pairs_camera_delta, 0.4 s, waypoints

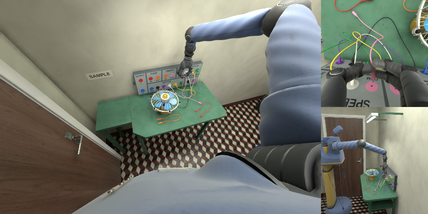R 218 -286 1006, -1 58 82, -94 27 -20, 0, tips 0 -13 159, 15 4 160, -15 12 161. Base. Head -12 53. Camera 855, 0 -60 -80

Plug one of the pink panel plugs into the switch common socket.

position x=-5 y=-4 z=+22 rotation rx=+0.7 ry=+2.2 rz=+2.9 thumb thumb_x=+0 thumb_y=+9 thumb_z=-5 index index_x=+0 index_y=-6 index_z=-3 middle middle_x=+0 middle_y=-10 middle_z=-5 | base forward=+0 left=+0 turn_left=+0.1 | head pan=+0.5 tilt=-0.2
